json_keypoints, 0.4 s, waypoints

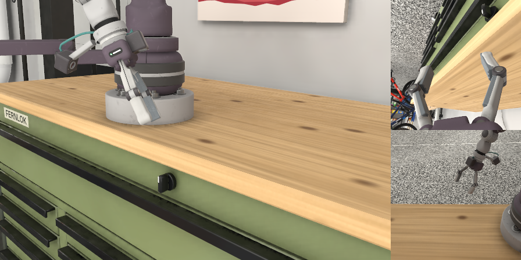R 247 -64 1047, 32 34 -88, -90 40 -18, 64. Camera 815 -203 1173, -91 33 -25, 34 94 1
{"arm": {"points": [208.2, -104.7, 1153.3, 284.8, -80.8, 1054.7, 209.4, -47.1, 1040.0]}}

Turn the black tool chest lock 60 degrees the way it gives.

{"arm": {"points": [152.6, -156.1, 1055.1, 243.7, -87.2, 999.2, 182.7, -102.8, 943.7]}}
